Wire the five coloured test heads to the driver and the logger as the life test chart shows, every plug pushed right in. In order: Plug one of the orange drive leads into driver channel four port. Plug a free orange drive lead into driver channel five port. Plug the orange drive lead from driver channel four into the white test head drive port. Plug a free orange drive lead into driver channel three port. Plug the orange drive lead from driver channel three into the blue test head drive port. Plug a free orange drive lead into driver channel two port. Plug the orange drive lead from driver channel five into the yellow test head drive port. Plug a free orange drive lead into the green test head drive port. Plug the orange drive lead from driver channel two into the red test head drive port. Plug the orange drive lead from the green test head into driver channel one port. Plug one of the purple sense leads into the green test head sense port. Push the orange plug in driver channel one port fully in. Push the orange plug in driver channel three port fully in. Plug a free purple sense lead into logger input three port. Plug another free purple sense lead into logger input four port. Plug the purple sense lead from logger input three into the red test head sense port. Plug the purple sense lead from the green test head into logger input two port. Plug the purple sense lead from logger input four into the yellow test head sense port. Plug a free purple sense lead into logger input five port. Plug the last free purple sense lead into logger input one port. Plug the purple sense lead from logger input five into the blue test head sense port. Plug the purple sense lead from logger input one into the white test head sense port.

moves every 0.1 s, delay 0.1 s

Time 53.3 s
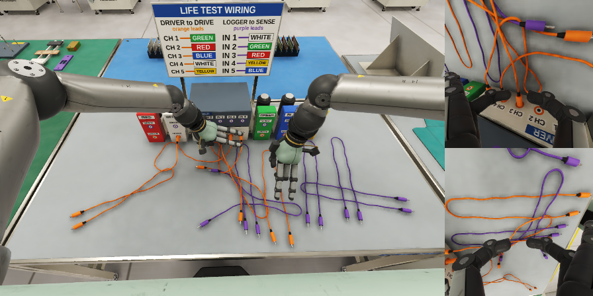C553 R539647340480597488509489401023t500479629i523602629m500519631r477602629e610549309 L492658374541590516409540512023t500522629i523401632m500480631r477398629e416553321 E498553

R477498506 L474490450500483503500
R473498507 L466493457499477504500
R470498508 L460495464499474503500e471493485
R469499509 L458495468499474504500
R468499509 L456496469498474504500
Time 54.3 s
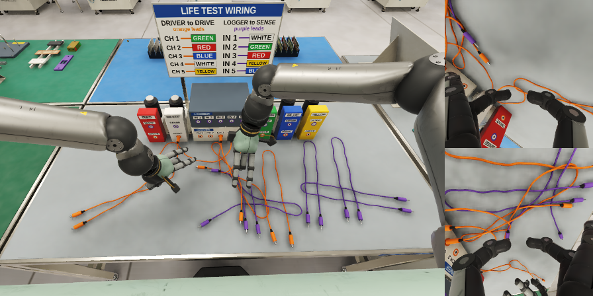C553 R507647350480597487508489401023t500479629i523602629m500519631r477602629e584551324 L449652336505594534432528432023t500522629i523401632m500480630r477398629e383545304 E498553

R469501509501501500500 L453497475496473503500e480507482
R469503508 L453497475495473503500e480506480
R469505508 L453498476496473502500e481499479
R470509508 L453498477496472502500
R473513507 L453500476495472501500
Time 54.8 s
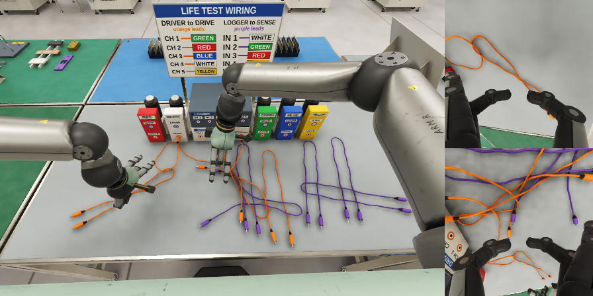C553 R490649355480597488507489401023t500479629i523602629m500519631r477602629e567553328 L422651323486596525475521406023t500522629i523401632m500480630r477398629e371546292 E498553

R476516506 L453501476496473501500
R481518505 L453503476496473501500
R486519503 L453505476496474500500
R491518502 L452510476496477500500
R495516501 L454515476497482500500
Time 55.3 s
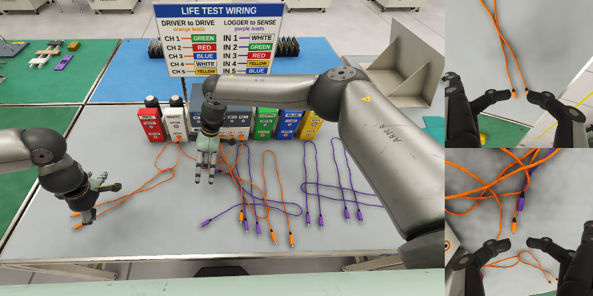C553 R479659358480597488507489401023t500479629i523602629m500519631r477602629e551560328 L395653310477597508524513404023t500522629i523401632m500480630r477398629e359548272 E498553

R499513500 L463521480498489500500
R500509499 L475524487499495500500
R501506500 L487520492e498510491
R501505499 L495513497e499508497
L500506498
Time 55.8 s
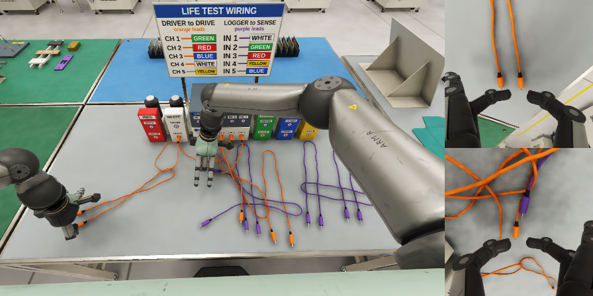C553 R477665359480597488507489401023t500479629i523602629m500519631r477602629e548564328 L380664302477597501538510408023t500522629i523401632m500480630r477398629e354554257 E498553

L501501499
hold
hold
hold
hold
R503499499 L502498500
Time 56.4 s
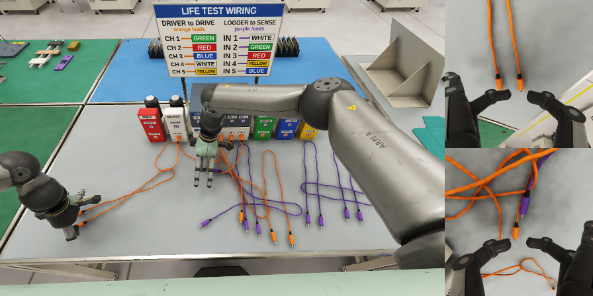C553 R477666359480597488507489401023t500479629i523602629m500519631r477602629e547565327 L380666303477597501538510408023t500522629i523401632m500480630r477398629e354555257 E498553

L503498500
hold
hold
hold
R502505500
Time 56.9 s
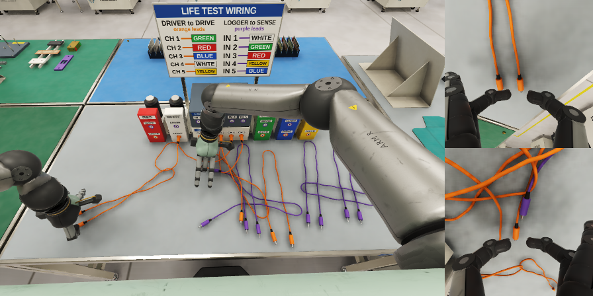C553 R478666359480597488507489401023t500479629i523602629m500519631r477602629e548564328 L380665303477597501538510408023t500522629i523401632m500480630r477398629e354555257 E498553

R504512500500499500500
R503515500
R502515500
R501513499
R500509498
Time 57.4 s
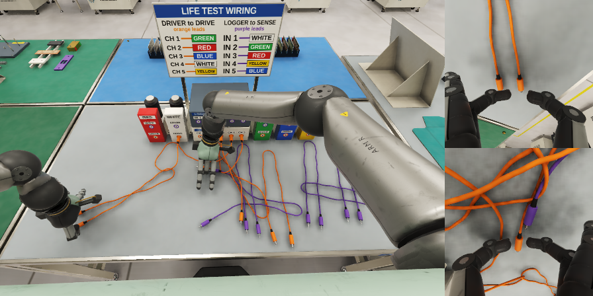C553 R479673359480597488508489401023t500479629i523602629m500519631r477602629e546568327 L380665303477597501538510408023t500522629i523401632m500480630r477398629e354555257 E498553

R501504499
hold
hold
Rt500501501m500498500
Rt500504501m500495500
hold
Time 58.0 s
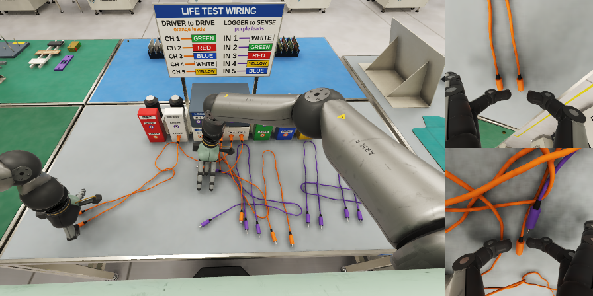C553 R478674360480597489508490401020t500480628i523602629m500518631r477602629e545570326 L380665303477597501538510408023t500522629i523401632m500480630r477398629e354555258 E498553

Rm500495500
Rt500503501m500495500
Rt500503501m500495500
Rt500503501m500495500
Rt500499500m500498499
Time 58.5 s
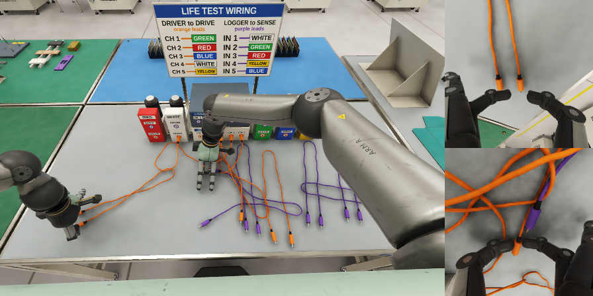C553 R478674360480597489508490401010t500484629i523602629m500512631r477602629e545570326 L380665303477597501538510408023t500522629i523401632m500480630r477398629e354555258 E498553

Rt500503498i500497503m500493496r500497503
Rt500506497i500494505m500488493r500494505
R501501497t500508497m500487493
R501497497i500494505r500494505
R501493497i500494505r500494505
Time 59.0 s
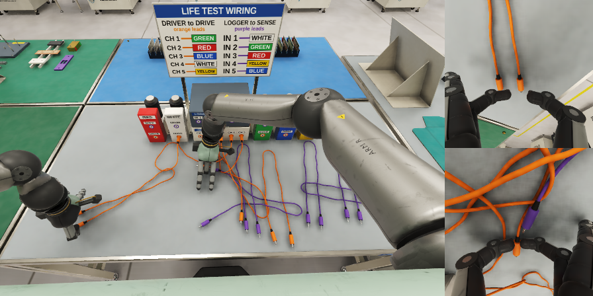C553 R478674360480597489508490401007t500484628i523597634m500509630r477597634e545570326 L380665303477597501538510408023t500522629i523401632m500480630r477398629e354555258 E498553

R502488498t500508496i500493505r500493505
R502484499i500493505m500488494r500493505
R501482499
R501481499i500495503r500495503
R501484499
